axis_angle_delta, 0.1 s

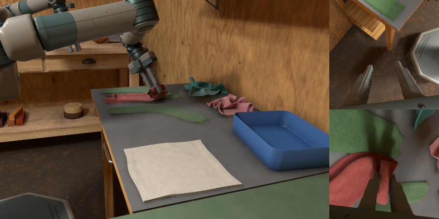R 658 -106 839, 27 -49 -83, 39 -73 56, 21. L 421 335 970, 19 -28 -94, -82 -57 0, 48. Base. Camera 76 -1135 1203, 48 80 -35, 86 -51 3

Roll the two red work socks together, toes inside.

right position: -0.1 0.3 -0.1; rotation: -0.88 -0.47 0.08 10.6; gripper: 2.0
left position: 0.0 0.0 0.0
base: 0.0 0.0 0.0
